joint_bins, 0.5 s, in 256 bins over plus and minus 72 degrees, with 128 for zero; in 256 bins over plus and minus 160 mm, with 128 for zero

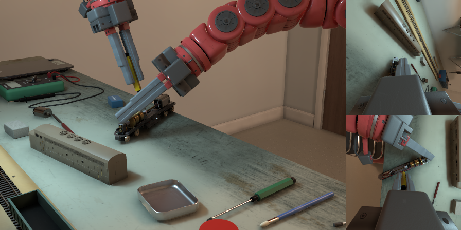R joints 60 25 -27 1 3 -31 -96, 591 -254 945, -15 29 -95, 99 3 -15, 10. L joints -26 9 -11 15 -48 -13 108, 655 -185 899, 79 -23 -57, 43 -45 78, 0. Torso joints 826. Camera 991 447 1140, -54 -78 -32, -82 58 -3

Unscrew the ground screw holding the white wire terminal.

129 128 128 128 128 128 128 2 128 128 128 128 128 128 128 0 128
